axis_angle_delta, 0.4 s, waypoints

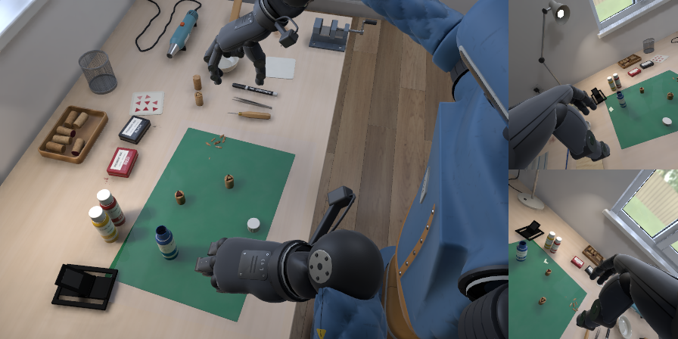R 560 -143 302, 0 0 -100, 100 9 0, 66, tips 17 5 124, 27 86 125, 6 88 125, -13 40 67. L 441 238 299, 5 -19 -98, -100 -8 -4, 66, tips 17 -5 124, 27 -87 125, 6 -88 125, -13 -40 67. Camera 369 458 863, 15 -56 -81, -97 -25 -1

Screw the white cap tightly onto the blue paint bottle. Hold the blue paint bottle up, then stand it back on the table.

right position: -2.3 5.2 -5.1; rotation: 0.05 0.00 1.00 8.4; gripper: 5.4; thumb: 0.0 0.6 0.0; index: 0.0 -0.6 0.0; middle: 0.0 -0.7 0.0; ring: 0.0 0.0 0.1
left position: 5.1 -1.0 -4.0; rotation: -0.91 -0.26 0.32 16.8; gripper: 5.3; thumb: 0.0 -0.8 0.0; index: 0.0 0.4 0.0; middle: 0.0 0.4 0.0; ring: 0.0 0.0 0.0
